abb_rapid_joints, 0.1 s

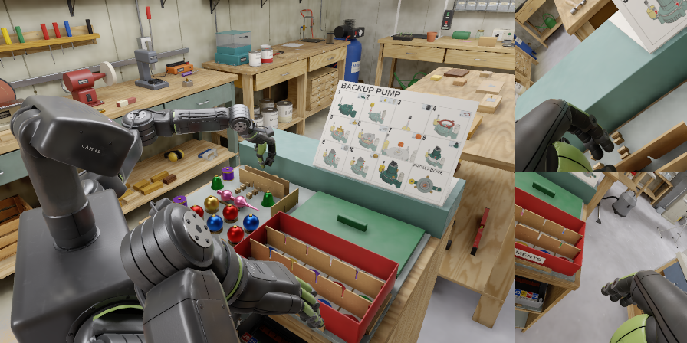R joints 145 78 -72 142 -59 108 -110, 218 -258 1124, 0 0 -100, 100 0 0, 96, tips 15 -12 123, 21 106 124, 4 106 125, -13 107 122, -28 104 102. L joints 111 56 -109 81 74 -65 50, 602 400 971, -1 0 -100, -93 -36 1, 12, tips 15 -33 124, 24 -60 125, 7 -60 125, -10 -41 66, -21 -39 59. Torso joints 343. Base. Camera 72 -526 1531, 41 77 -48, 87 -49 -3
T_ROB_R: MoveAbsJ [144.7,78.1,-71.8,142.1,-58.6,107.9,-110.4], vmax, fine, tool0;
T_ROB_R: g_MoveTo 96.0;
T_ROB_R: Set_thumb [14.9,-12.0,123.1];
T_ROB_R: Set_index [21.1,105.7,124.2];
T_ROB_R: Set_middle [3.9,106.3,125.3];
T_ROB_R: Set_ring [-12.5,106.7,121.6];
T_ROB_R: Set_little [-28.2,104.4,102.2];
T_ROB_L: MoveAbsJ [110.9,56.2,-109.3,81.1,74.2,-64.7,50.2], vmax, fine, tool0;
T_ROB_L: g_MoveTo 11.6;
T_ROB_L: Set_thumb [14.9,-33.4,124.0];
T_ROB_L: Set_index [23.7,-60.2,125.5];
T_ROB_L: Set_middle [6.7,-59.8,124.7];
T_ROB_L: Set_ring [-9.8,-40.5,65.8];
T_ROB_L: Set_little [-20.9,-38.5,59.0];
Set_torso [342.9];
Set_base [0.0,0.0,0.0];

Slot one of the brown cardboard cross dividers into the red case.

T_ROB_L: MoveAbsJ [110.6,56.3,-109.3,81.0,73.9,-64.2,50.3], vmax, fine, tool0;
T_ROB_L: g_MoveTo 11.4;
T_ROB_L: Set_thumb [15.0,-33.2,124.0];
T_ROB_L: Set_index [23.6,-59.4,125.5];
T_ROB_L: Set_ring [-9.8,-40.5,64.9];
T_ROB_L: Set_little [-20.6,-38.5,59.1];
Set_base [0.0,-0.2,0.0];
